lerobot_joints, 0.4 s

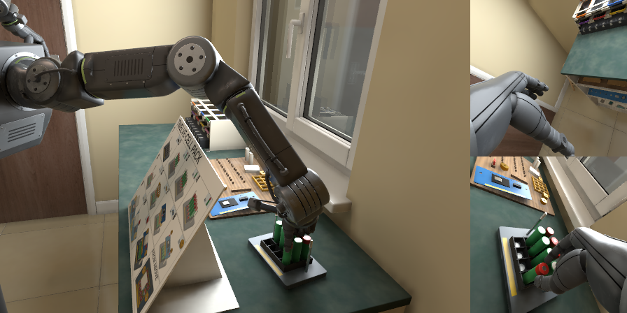R joints 156 73 86 64 -106 -74 -131, 110 -720 80, 6 3 -100, 100 -6 5, 14, tips 12 21 105, 12 58 106, 5 36 61, -8 34 55, -18 33 48. L joints -11 129 31 126 98 -57 59, 446 227 348, 0 0 -100, -100 0 0, 81, tips 13 10 103, 18 -89 104, 3 -90 105, -11 -90 102, -24 -88 86. Torso joints 702. Base. Camera -478 -746 500, 90 24 -38, 28 -96 6
{"right_j1.pos": 156.1, "right_j2.pos": 72.6, "right_j3.pos": 86.3, "right_j4.pos": 64.4, "right_j5.pos": -105.9, "right_j6.pos": -74.0, "right_j7.pos": -131.2, "right_grip.pos": 17, "right_thumb_x.pos": 12.4, "right_thumb_y.pos": 21.1, "right_thumb_z.pos": 104.7, "right_index_x.pos": 12.2, "right_index_y.pos": 57.9, "right_index_z.pos": 105.8, "right_middle_x.pos": 5.5, "right_middle_y.pos": 36.5, "right_middle_z.pos": 61.4, "right_ring_x.pos": -8.0, "right_ring_y.pos": 33.9, "right_ring_z.pos": 54.8, "right_little_x.pos": -18.2, "right_little_y.pos": 33.4, "right_little_z.pos": 48.4, "left_j1.pos": -11.4, "left_j2.pos": 129.2, "left_j3.pos": 31.4, "left_j4.pos": 125.9, "left_j5.pos": 98.4, "left_j6.pos": -56.9, "left_j7.pos": 59.5, "left_grip.pos": 100, "left_thumb_x.pos": 12.6, "left_thumb_y.pos": 10.3, "left_thumb_z.pos": 103.3, "left_index_x.pos": 17.8, "left_index_y.pos": -89.1, "left_index_z.pos": 104.2, "left_middle_x.pos": 3.4, "left_middle_y.pos": -89.6, "left_middle_z.pos": 105.2, "left_ring_x.pos": -10.6, "left_ring_y.pos": -90.1, "left_ring_z.pos": 102.1, "left_little_x.pos": -23.7, "left_little_y.pos": -87.9, "left_little_z.pos": 85.7, "t1.pos": 702.1, "forward.pos": 0.0, "left.pos": 0.0, "turn_left.pos": 0.0}

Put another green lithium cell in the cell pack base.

{"right_j1.pos": 155.9, "right_j2.pos": 69.3, "right_j3.pos": 84.8, "right_j4.pos": 66.7, "right_j5.pos": -105.5, "right_j6.pos": -75.9, "right_j7.pos": -130.7, "right_grip.pos": 18, "right_thumb_x.pos": 12.4, "right_thumb_y.pos": 20.2, "right_thumb_z.pos": 104.7, "right_index_x.pos": 12.0, "right_index_y.pos": 57.5, "right_index_z.pos": 105.8, "right_middle_x.pos": 5.5, "right_middle_y.pos": 36.6, "right_middle_z.pos": 62.1, "right_ring_x.pos": -8.1, "right_ring_y.pos": 33.9, "right_ring_z.pos": 54.7, "right_little_x.pos": -17.2, "right_little_y.pos": 32.4, "right_little_z.pos": 49.8, "left_j1.pos": -11.4, "left_j2.pos": 129.1, "left_j3.pos": 31.3, "left_j4.pos": 125.9, "left_j5.pos": 98.4, "left_j6.pos": -56.9, "left_j7.pos": 59.4, "left_grip.pos": 100, "left_thumb_x.pos": 12.6, "left_thumb_y.pos": 10.3, "left_thumb_z.pos": 103.3, "left_index_x.pos": 17.8, "left_index_y.pos": -89.1, "left_index_z.pos": 104.2, "left_middle_x.pos": 3.4, "left_middle_y.pos": -89.6, "left_middle_z.pos": 105.2, "left_ring_x.pos": -10.6, "left_ring_y.pos": -90.1, "left_ring_z.pos": 102.1, "left_little_x.pos": -23.7, "left_little_y.pos": -87.9, "left_little_z.pos": 85.7, "t1.pos": 702.2, "forward.pos": 0.1, "left.pos": 0.0, "turn_left.pos": 0.0}
